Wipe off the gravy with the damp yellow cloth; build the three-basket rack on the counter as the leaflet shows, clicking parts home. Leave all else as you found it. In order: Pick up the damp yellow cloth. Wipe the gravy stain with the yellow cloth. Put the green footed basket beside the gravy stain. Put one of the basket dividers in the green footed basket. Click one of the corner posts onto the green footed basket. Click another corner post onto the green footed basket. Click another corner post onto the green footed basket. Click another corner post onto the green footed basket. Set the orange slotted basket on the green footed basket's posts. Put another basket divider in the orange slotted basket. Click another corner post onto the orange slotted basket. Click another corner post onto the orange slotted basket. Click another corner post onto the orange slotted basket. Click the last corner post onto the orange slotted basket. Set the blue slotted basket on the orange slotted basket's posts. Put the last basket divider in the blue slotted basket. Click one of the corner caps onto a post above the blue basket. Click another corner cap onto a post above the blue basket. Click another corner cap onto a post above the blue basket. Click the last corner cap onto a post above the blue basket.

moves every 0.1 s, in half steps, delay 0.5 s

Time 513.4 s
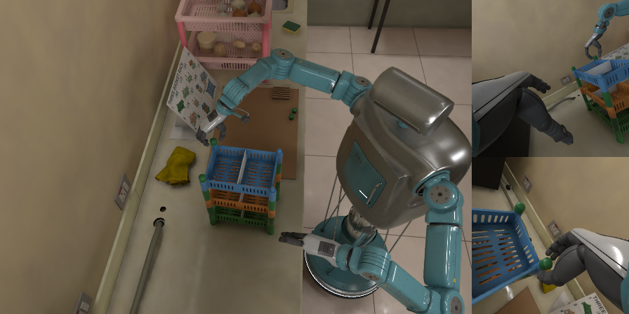C555 R465763452500600500405500469038t515520624i521573625m504573625e530737517 L533757349466584541589543485096t516513623i521396625m504393625e623773307

R544546593500506500500
R547548589500506500500
R549548585500506498500
R551552584500506498500
R552552582500506498500
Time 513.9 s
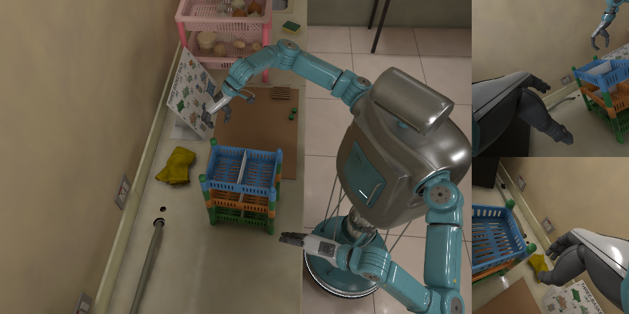C555 R472756467500600500404500472038t515520624i521573625m504573625e535733526 L533757349466584541589543485096t516513623i521396625m504393625e623773307

R554554580502506498500
R556554578502504500500
R558554576500504500500
R561554573500506500500
R563556571500506498500e599530534
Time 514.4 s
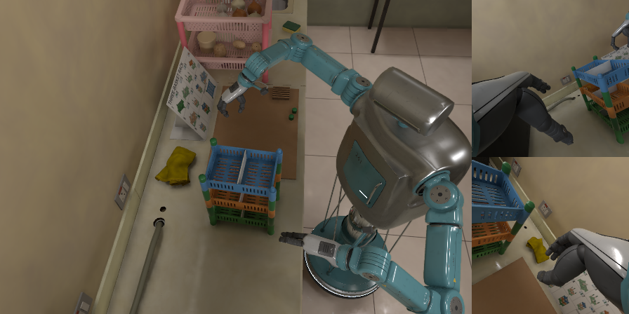C555 R485769490499600499403499478038t515520624i521573625m504573625e551744548 L533757349466584541589543485096t516513623i521396625m504393625e623773307

R565558569500506498500e602532524 Le496504500
R565558567500506498500e609530517
R567560566500506500500e610524507
R568562564500506500500e611524498
R570562560
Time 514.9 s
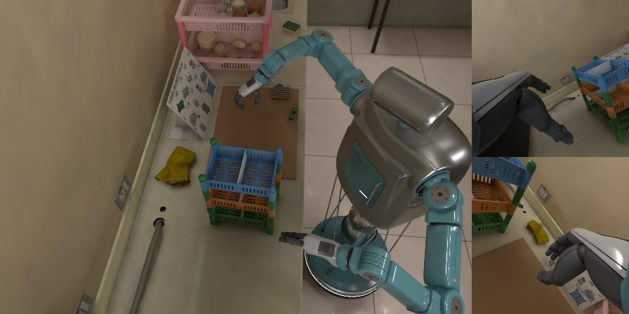C555 R500784510499600500402499482038t515520624i521573625m504573625e574752562 L533757349466584541589543485096t516513623i521396625m504393625e623773307

R569562556500504498500
R571564554500506498500e600512476
R571568552502506500500e593514468
R571570550502506500500e585498469
R568574546500504500500e565464474
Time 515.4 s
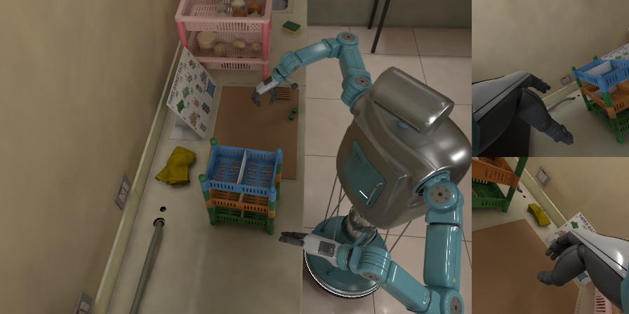C555 R518800528499600500401499488038t515520624i521573625m504573625e603759566 L533757349466584541589543485096t516513623i521396625m504393625e623774307

R566576542500504500500e544440482
R561578535500504500500e519438492
R552578530500504500500e500454500
R535566520e487478506
R517546510e485494508
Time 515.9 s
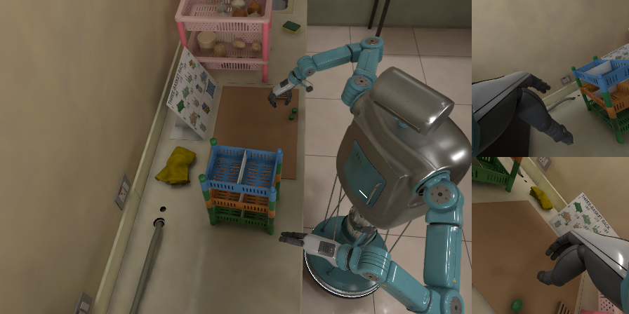C555 R537818542500600500400500492038t515520624i521573625m504573625e629762559 L533757349466584541589543485096t516513623i521396625m504393625e623774307

R506524503e491500505
hold
hold
hold
hold
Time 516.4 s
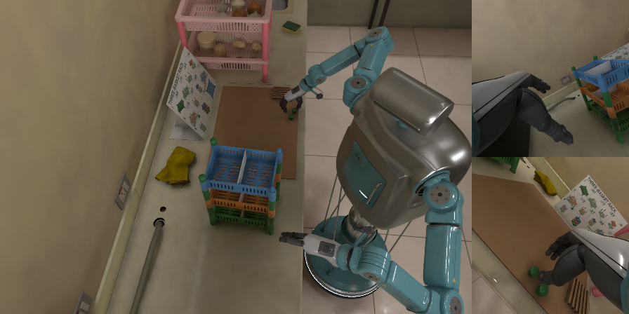C555 R550837550499600500400499495038t515520624i521573625m504573625e634750557 L533757349466584541589543485096t516513623i521396625m504393625e623774307

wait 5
R500516500e491504505
R500530500500502498500e485512508
R500538502e491524505
R500536502t500503500i500497500m500497500
R500530500t500505500i500495500m500495500
R500524500i500495500m500495500
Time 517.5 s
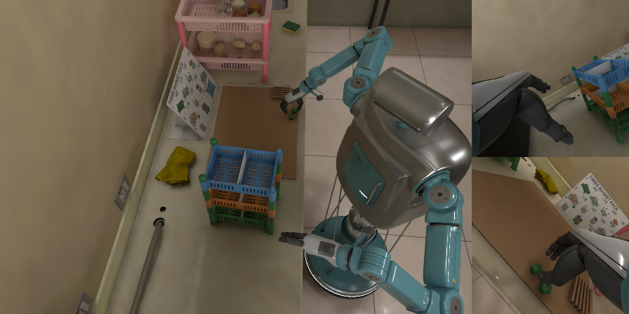C555 R550839550499600500400499495038t515520624i521573625m504573625e633750558 L533757349466584541589543485096t516513623i521396625m504393625e623774307

R500514498t500504500i500494500m500495500
Rt500503500i500494500m500495500
R500500500t500503500i500494500m500495500
Rt500504500i500494500m500495500
Rt500501500i500499500m500495500
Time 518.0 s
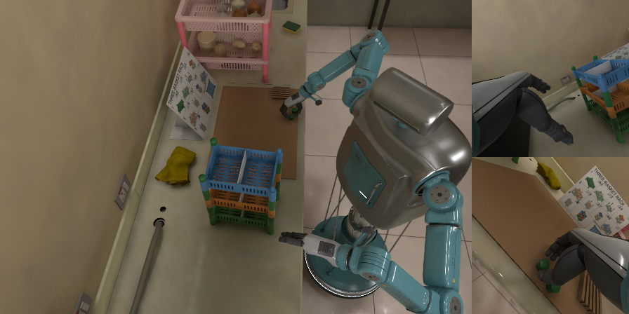C555 R550847550500600500400500496033t515523624i521570626m504570625e631755559 L533757349466584541589543485096t516513623i521396625m504393625e623774307

Rt500499500m500495500
Rt501506498i500495498m500499499
Rt501513497i499491497m500499498
Rt501511498i499493498
Rt501511498i499493498m500497499
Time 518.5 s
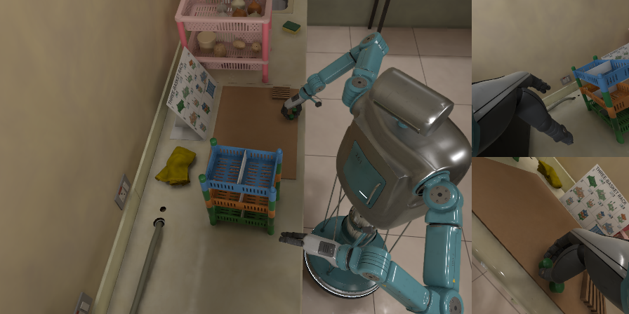C555 R550849550500600500400500496021t515527624i521562626m504563625e631757559 L533757349466584541589543485096t516513623i521396625m504393625e623774307

Ri500492498
hold
hold
hold
hold
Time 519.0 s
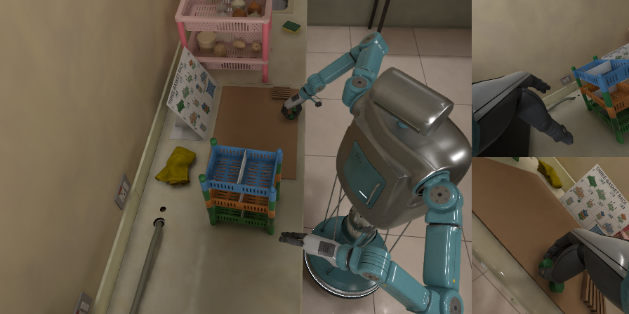C555 R550849550500600500400500496018t515528624i521561625m504562625e631757559 L533757349466584541589543485096t516513623i521396625m504393625e623774307

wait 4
R500480500
R498456498
R493428495
R487408490500498500500e498426496
R474402483t501512497
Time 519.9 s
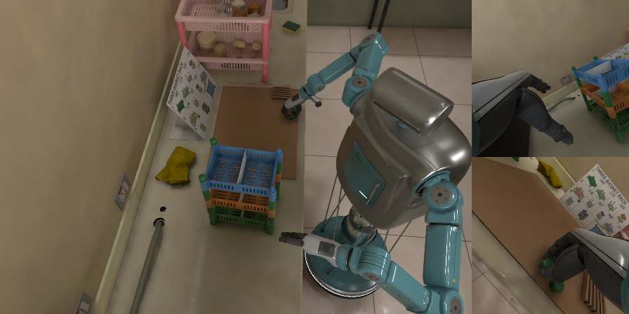C555 R550849550500600500400500496018t515528624i522561626m504561625e631757559 L533757349466584541589543485096t516513623i521396625m504393625e623774307

R461404475500498500500t501513496i499491497m501496498
R451410464500498500500t502515496i499490497
R444416456500498500500t502515496i499489496m501495498
R438424451500496500500m500495498e460496515
R435430448e450506520
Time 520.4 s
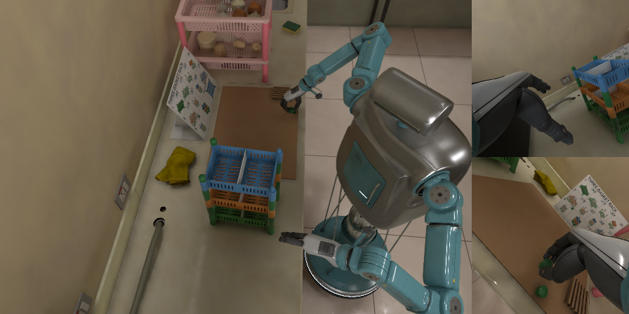C555 R548832548500600500400500495018t515528624i522560626m504561625e631745559 L533757349466584541589543485096t516513623i521396625m504393625e623774307

R433434444500496502500e440510521
R432436440
R433440434498496500500
R435442431498496500500
R439446427500496500500
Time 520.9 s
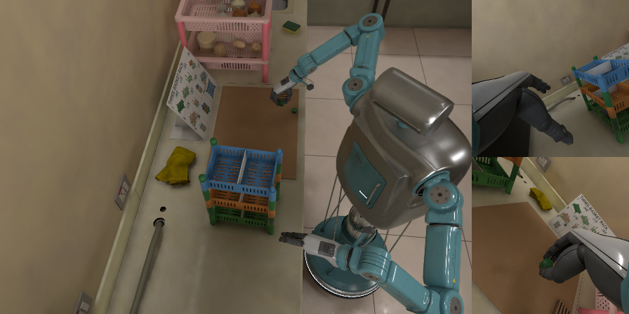C555 R534810538501600500400501492017t514528624i522560625m504561625e624736560 L533757348466584541589543485096t516513623i521396625m504393625e623774307

R440448425500496500500
R444448420500494502500
R448448418500494502500
R451450415
R457452411500496500500
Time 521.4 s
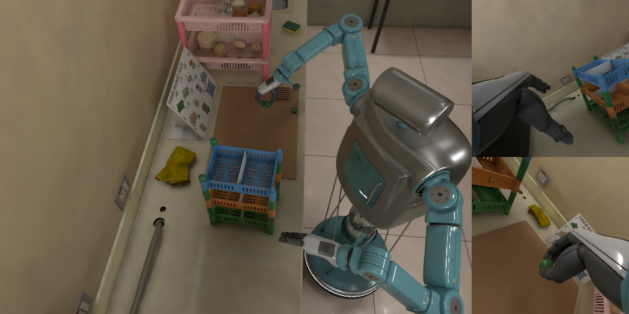C555 R516793521501600500401501489017t514528624i522560625m504561625e603739565 L533757349466584541589543485096t516513623i521396625m504393625e623774307

R462454406500494500500
R468456403500494500500e387524429
R476456402500494500500
R482456399500494502500
R488460399500494502500
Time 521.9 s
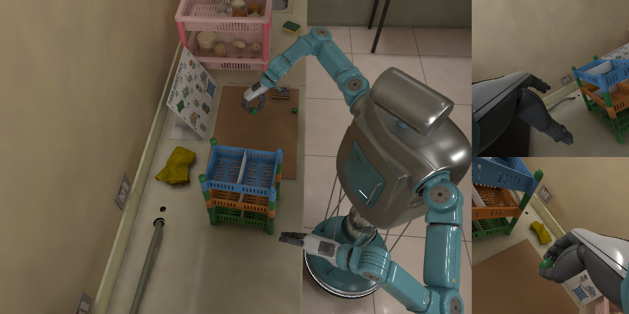C555 R503780499500600500401500485017t514528624i522560625m504561625e572748561 L533757349466584541589543485096t516513623i521396625m504393625e623774307

R493462396
R501462395500496500500e443470412
R507462396500494500500e455456415
R514464398500494500500e468444423 Le500502500
R520468397500494500500t503515496e479436426 Le500500500
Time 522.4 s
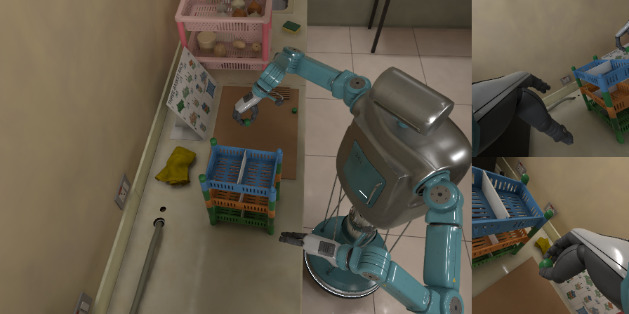C555 R496768473500600500402500480017t514528624i522560625m504561625e543754542 L533757349466584541589543485096t516513623i521396625m504393625e623774307

R526468398e485440425
R530470398498496500500e490444419
R534472399498494500500e496450418
R538476401e499460413
R542480400500496500500e508456416
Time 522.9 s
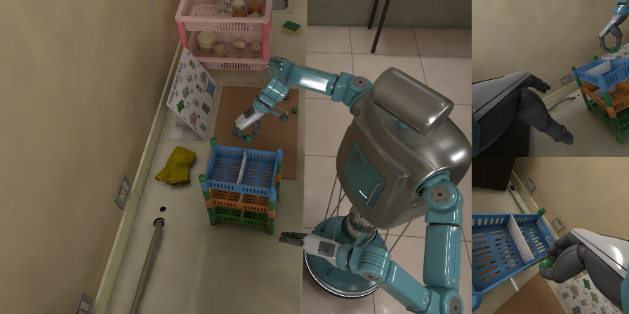C555 R497758445501600501403501476017t514528624i522560625m504561625e529745518 L533757349466584541589543485096t516513623i521396625m504393625e623774307

R546486402500494502500e514456418
R548502412
R543520424498496500500
R526534452
R509538479
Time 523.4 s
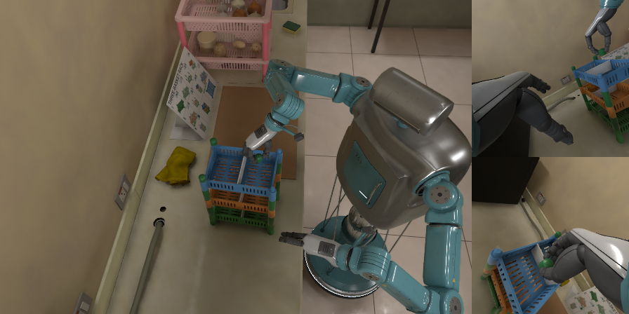C555 R506751419501600500404501472017t515528624i522560625m504561625e527730496 L533757349466584541589543485096t516513623i521396625m504393625e623774307

R501524496
hold
hold
R500500500
hold
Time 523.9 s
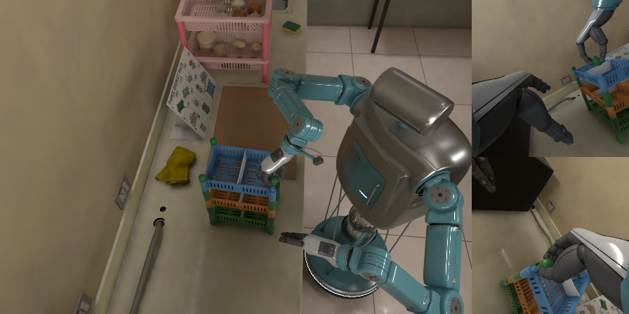C555 R516755400500600500405500469017t515528624i522560625m504561625e529726478 L533757348466584541589543485096t516513623i521396625m504393625e623774307

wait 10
R498510500t503518494i499488495
R496518499t503519494m500495498
R496522499
R498522500i499487496
R500526500
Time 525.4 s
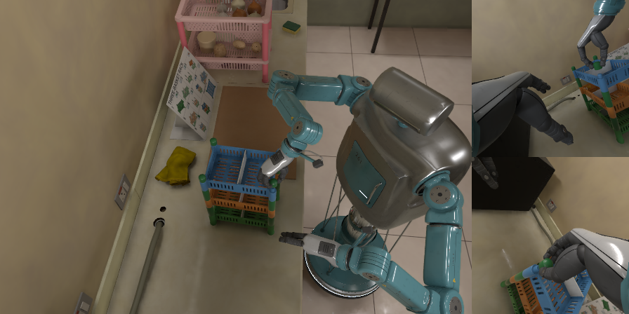C555 R516757400500600500405500469017t515528624i522560625m504561625e528728477 L533757349466584541589543485096t516513623i521396625m504393625e623774307

R500528500t502512497i499490497m501496499
R500526500
R500524502
R500522502
R500524502t502515495i499490496m500496498
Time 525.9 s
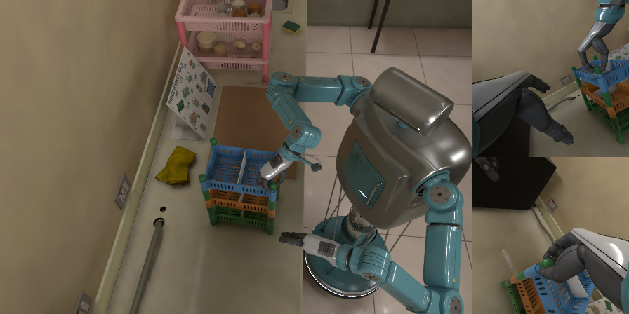C555 R515761399500600500405500469017t515529624i522560625m504561625e528730478 L533757349466584541589543485096t516513623i521396625m504393625e623774307

Rt502517495i499488496
Rt502519494m500495498
Ri499488496
hold
hold
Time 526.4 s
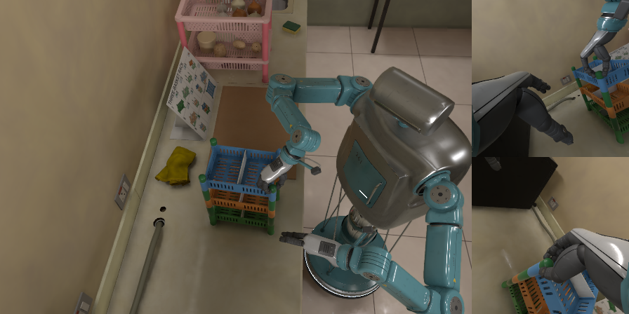C555 R515766399499600499405499469017t515528624i522560625m504561625e527733478 L533757349466584541589543485096t516513623i521396625m504393625e623774307

R500510500t501515496i499490497m500496499
R500502500t500506499i500496499m500498500e502492502
R500502500t500499500i500501500m500501500
Rt500499500i500501500
Rt500499500i500502500m500502500
Rt500498500i500502500m500502500
Rt500495500i500506500m500507500
Rt500492500i500510500m500509500
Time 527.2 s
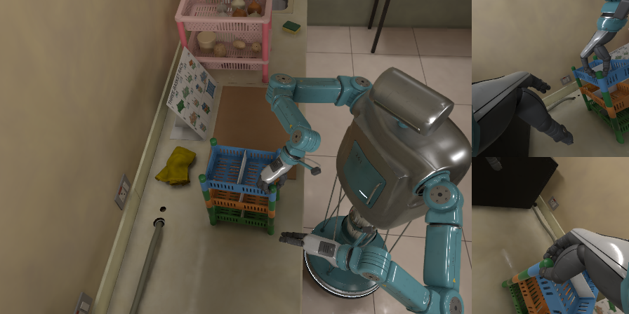C555 R515766399500600500405500469018t515528624i522560625m504561625e527732478 L533757349466584541589543485096t516513623i521396625m504393625e623774307

Rt500495500
Rt500499500i499505500
hold
Rm500501500
hold
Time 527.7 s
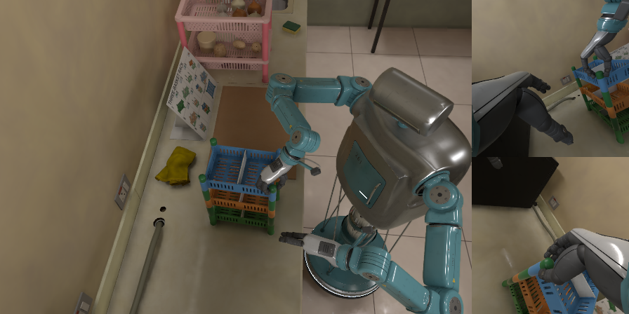C555 R515766399500600500405500469028t515523624i522566625m504567625e527732478 L533757349466584541589543485096t516513623i521396625m504393625e623774307

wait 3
R500478500
R499456504
R496432513
R490422530
R479442561
R471478588500498500500
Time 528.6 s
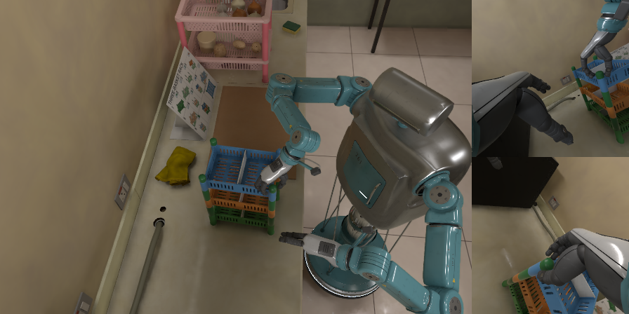C555 R515766399500600500405500469037t515521624i521572625m504573625e527732478 L533757349466584541589543485096t516513623i521396625m504393625e623774307

R466504603e493518604
R469518607500498500500e499524605
R475526604502498500500e505532606
R480530603e513536603
R482532603500498500500e523534604
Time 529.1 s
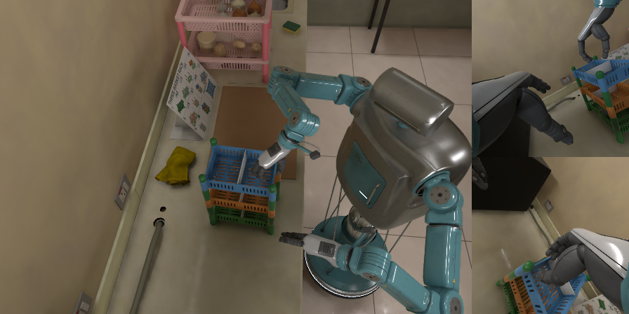C555 R513751406500600500405500469037t515521624i521572625m504573625e528726483 L533757348466584541589543485096t516513623i521396625m504393625e623774307

R487534604
R491536604500498500500
R495538603502496498500
R499538603
R503538602500498500500
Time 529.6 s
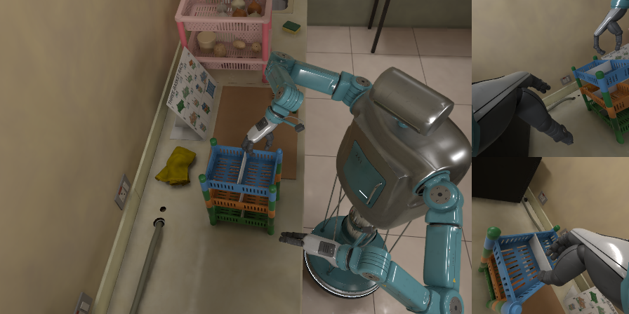C555 R506755434500600500406500467037t515521624i521572625m504573625e529733511 L533757348466584541589543485096t516513623i521396625m504393625e623774307

R508540602500498500500
R514542601
R518544599
R520544598500498500500
R526544598
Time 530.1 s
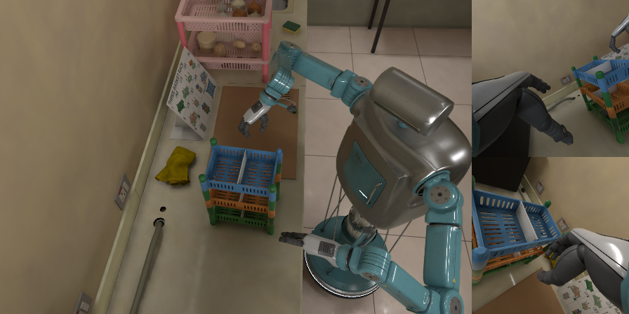C555 R503765461500600500406500465037t515521624i521572625m504573625e540743537 L533757349466584541589543485096t516513623i521396625m504393625e623774307

R530546595500498500500
R534546593e613510532
R538546592500498500500e611514521
R541548590
R545550589502498500500
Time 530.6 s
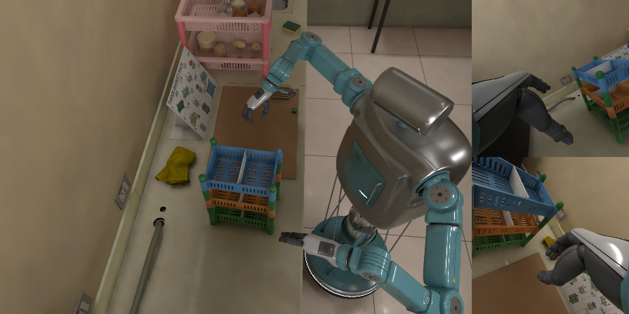C555 R507776488500600500407500463037t515521624i521572625m504573625e565749558 L533757349466584541589543485096t516513623i521396625m504393625e623774307

R551552584502498498500
R552552582500498498500e595512488
R554552580500498500500e593516483
R556554578e582514478
R558556576502498500500e573518475
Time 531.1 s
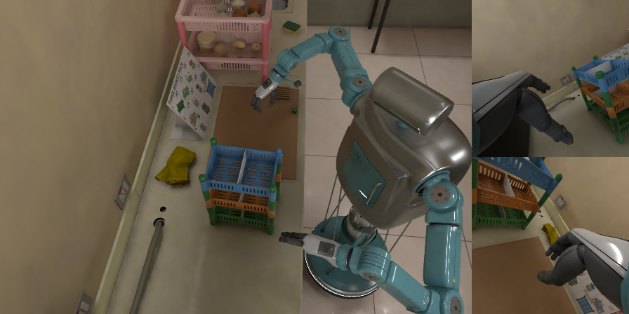C555 R516789513500600499408499461037t515521624i521572625m504573625e596752566 L533757349466584541589543485096t516513623i521396625m504393625e623774307

R559558573502496500500 Le504496498
R561560569
R560562565500498500500
R562570559e541504477
R557574555e525486487
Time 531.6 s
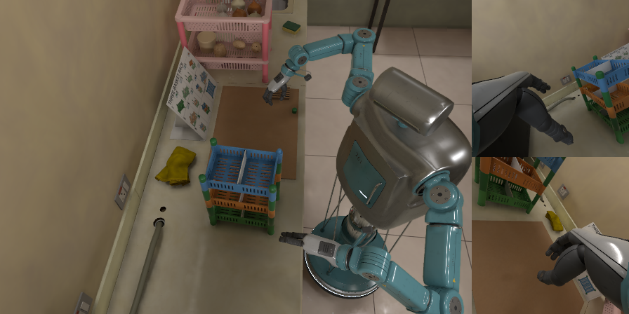C555 R530803534500600499408500460037t515521624i521572625m504573625e621755563 L533757349466584541589543485096t516513623i521396625m504393625e623774307

R550578546502498498500e508480497
R541578537e495482505
R525568523e489490507
R511548511e487498508
R502524504e493498505
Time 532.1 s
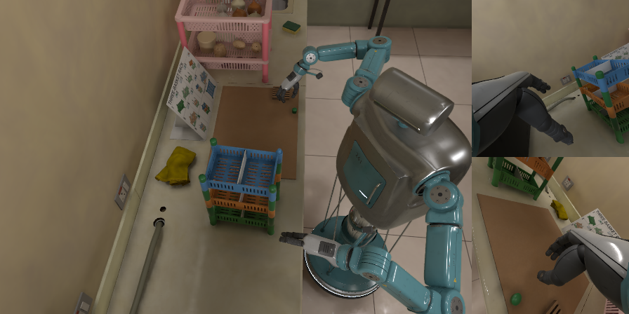C555 R546820552499600499409499458037t515521624i521572625m504573625e637759556 L533757349466584541589543485096t516513623i521396625m504393625e623773306

Re496498502
R500500500
hold
hold
hold
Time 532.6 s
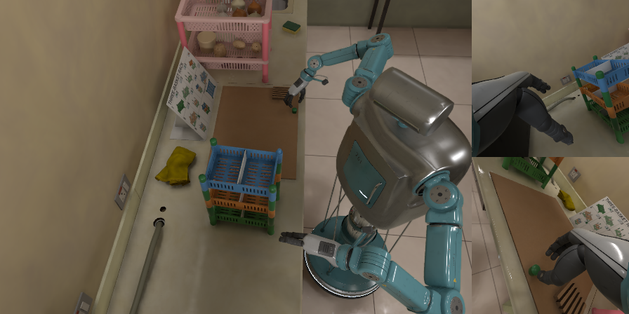C555 R555838561500600500410500457037t515521624i521572625m504573625e636756556 L533757349466584541589543485096t516513623i521396625m504393625e623773306

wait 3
R500514498e491498505
R500530498500498502500e481496510
R498538500e481498510
R498536502t500502500i500497500m500498500e477504511
R500532502t500504500i500495500m500496500
R500524500i500495500m500496500
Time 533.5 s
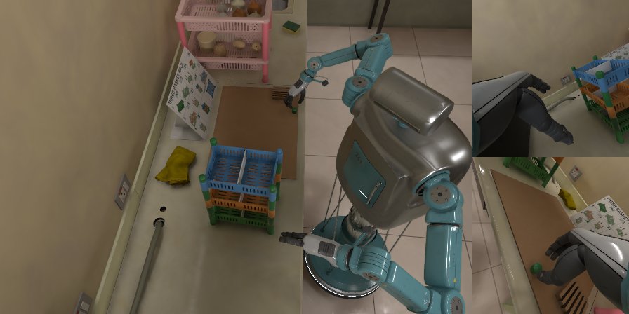C555 R555839561500600500410500457037t515521624i521572625m504573625e636756556 L533757349466584541589543485096t516513623i521396625m504393625e623773306

R500514500t500504500i500495500m500496500
Ri500495500m500496500
Rt500503500i500495500m500496500
Rt500503500i500495500m500496500
Rt500503500i500494500m500496500
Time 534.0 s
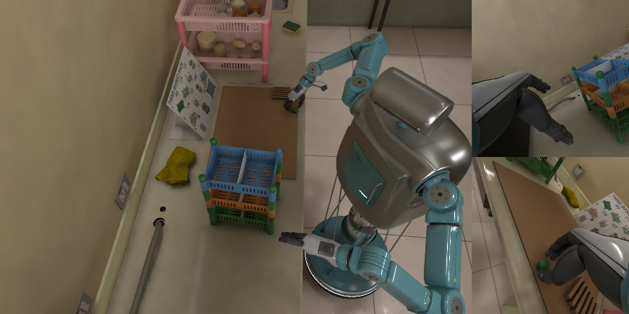C555 R555847561500600500410500456033t515523624i521570625m504571625e631757559 L533757349466584541589543485096t516513623i521396625m504393625e623773306

Rt500499500i500499499m500496500
Ri500500499m500496500
Rm500496500
Rt500502500m500501500
Rt501508498i500496499m500500499
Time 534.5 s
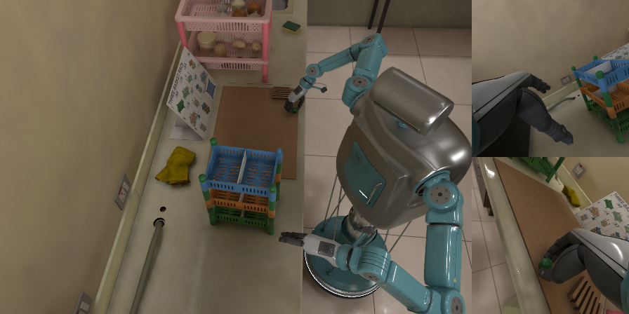C555 R555849561499600500410500457022t515527624i521563626m504565625e631758559 L533757349466584541589543485096t516513623i521396625m504393625e623773306

Rt501513497i500493498m500498498
Rm500496498
Rt500509498
Rt500509498i499493498
Rt501510498
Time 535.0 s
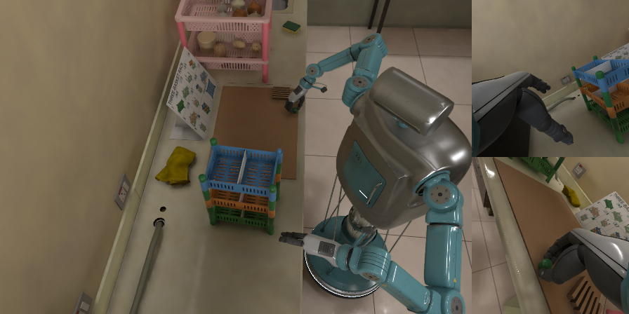C555 R555849561499600500410500457021t515525624i521562625m504561625e631758559 L533757349466584541589543485096t516513623i521396625m504393625e623773307

Ri499493498m501496499
hold
Rt501511497i500492498
hold
Rt501512497
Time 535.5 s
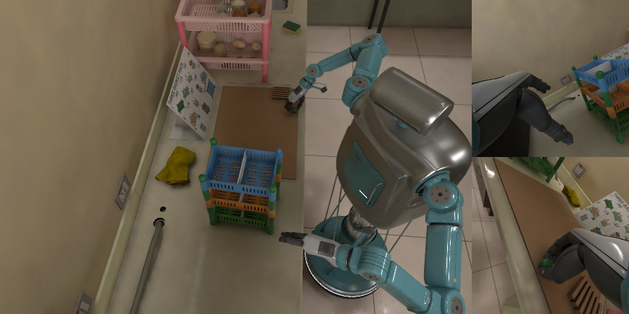C555 R555849561499600500410500457018t515528624i521561625m504561624e631758559 L533757349466584541589543485096t516513623i521396625m504393625e623773307

R500490498i499492497m500495498
R498470498
R493446491500498500500t501513497
R483426476500494500500
R473416461500490500500i499492497
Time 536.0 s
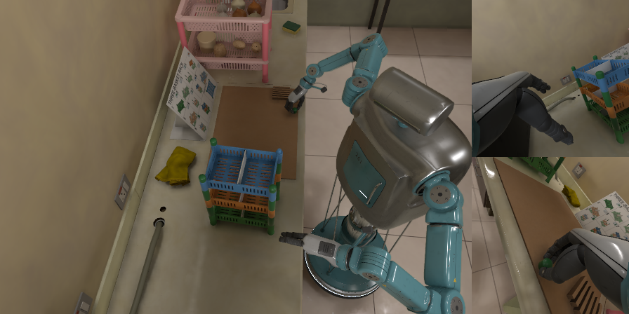C555 R555849561499600500410500457018t515528624i521561625m504561625e631758559 L533757349466584541589543485096t516513623i521396625m504393625e623773306

R466416450500486500500t502514496i499491497
R463420442498484500500
R460424436498482500500i500491497
R459428430500482500500
R461432426500480500500
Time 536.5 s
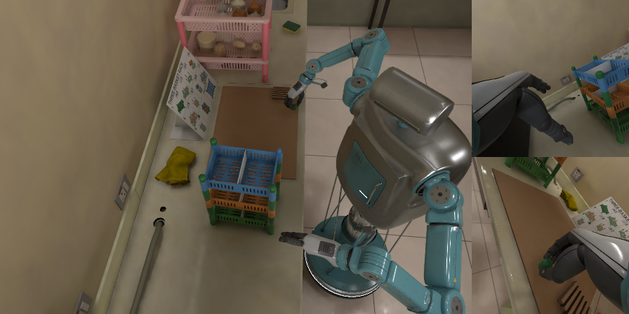C555 R553838558499600500411500455017t515528624i521560625m504561625e631751559 L533757349466584541589543485096t516513623i521396625m504393625e623773307

R460434424498480500500
R460434424498480500500
R464436422500480500500
R466440420500480500500
R468440417498478500500
